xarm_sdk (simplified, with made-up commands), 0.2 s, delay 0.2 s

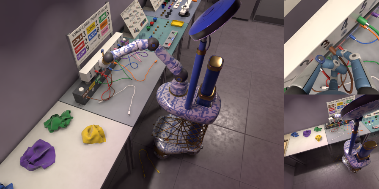R 694 134 1061, 58 -34 -74, -81 -30 -50, 31, tips 0 28 102, 8 19 147, -11 18 147. Base. Camera -143 1226 2169, 27 -62 -74, -92 -39 -1
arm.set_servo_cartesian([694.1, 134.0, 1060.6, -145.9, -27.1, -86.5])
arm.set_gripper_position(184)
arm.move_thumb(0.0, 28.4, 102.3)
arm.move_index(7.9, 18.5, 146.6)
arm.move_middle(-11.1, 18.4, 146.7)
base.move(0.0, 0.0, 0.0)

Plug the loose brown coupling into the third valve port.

arm.set_servo_cartesian([701.5, 132.1, 1056.9, -145.3, -27.2, -86.6])
arm.set_gripper_position(89)
arm.move_thumb(0.0, 28.3, 102.3)
arm.move_index(0.7, 7.4, 142.6)
arm.move_middle(-3.1, 10.2, 142.8)
base.move(0.2, 0.0, 0.0)
